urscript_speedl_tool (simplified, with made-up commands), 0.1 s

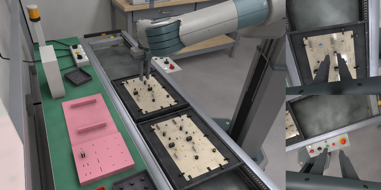R 53 376 1292, 0 100 0, 4 0 100, 36. L 14 627 945, -1 100 0, 91 0 42, 22. Base. Camera 662, 1 62 79, 100 -1 0

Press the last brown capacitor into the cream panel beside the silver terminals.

right: speedl(in_tool([0.000, 0.000, 0.000, 0.00, 0.00, 0.00]), a=5)
right: rq_move(183)
left: speedl(in_tool([-0.161, -0.172, -0.013, 0.00, 0.00, 0.00]), a=5)
left: rq_move(211)
set_base([0.000, 0.000, 0.00])
